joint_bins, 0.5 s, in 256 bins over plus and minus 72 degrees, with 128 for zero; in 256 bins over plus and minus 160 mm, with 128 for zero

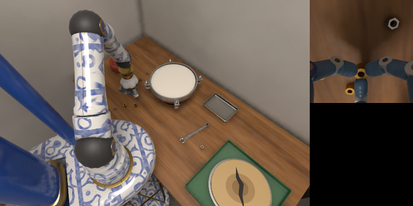R joints -73 48 -6 108 12 25 73, 224 407 792, -1 0 -100, 97 -26 -1, 12, tips 0 -14 131, 13 7 132, -12 7 131. Torso joints 567. Base. Camera 191 -252 1642, 13 54 -83, 94 -33 -7

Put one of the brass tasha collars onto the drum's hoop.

127 105 115 128 129 152 144 0 128 128 128 128 128 128 128 128 128 128 128 128 128
